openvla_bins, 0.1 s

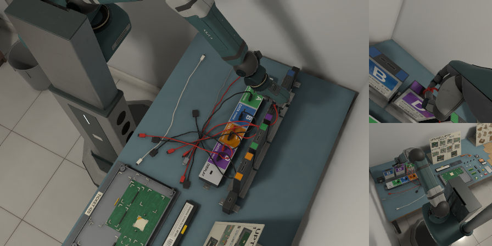R 310 -62 1432, 10 40 91, 88 39 -27, 0, tips 17 36 107, 19 54 109, 6 45 62. Base. Camera 1431, -7 -44 -89

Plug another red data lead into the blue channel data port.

128 127 127 128 128 128 0 128 128 128 128 128 128 128 128 128 128 128 128
